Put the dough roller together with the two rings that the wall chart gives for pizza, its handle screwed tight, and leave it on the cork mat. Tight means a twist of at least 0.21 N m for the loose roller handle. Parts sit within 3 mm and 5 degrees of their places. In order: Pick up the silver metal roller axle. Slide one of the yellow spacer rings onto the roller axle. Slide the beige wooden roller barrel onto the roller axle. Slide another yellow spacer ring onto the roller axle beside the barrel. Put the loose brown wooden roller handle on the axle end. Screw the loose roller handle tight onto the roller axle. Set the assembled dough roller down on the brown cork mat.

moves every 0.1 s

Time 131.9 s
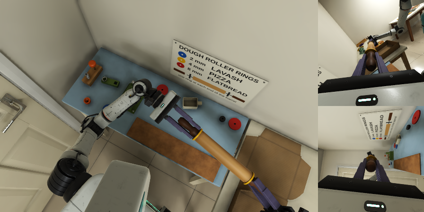C569 R583723262441484579478597503033e563746164 L533712303576516436438550439033e426741315

L500500499522505482500
L500499500508502494500
hold
hold
hold
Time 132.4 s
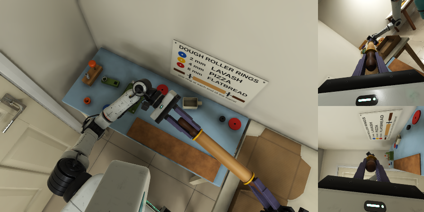C569 R583723261441484579478597503033e563746164 L533712303576516436443563448033e426742314

L500500500515503487500
L500500500527506477500
L500499500520504484500
R500499500500500503500 L499500499507501494500
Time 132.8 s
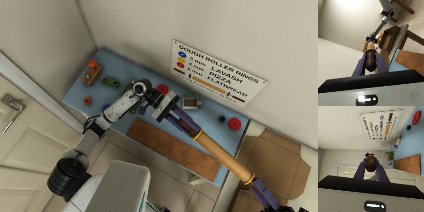C569 R583723262441484579478597503033e563746164 L533712303576516437457585470033e428743313

hold
hold
L500499500
L500499500503501497500
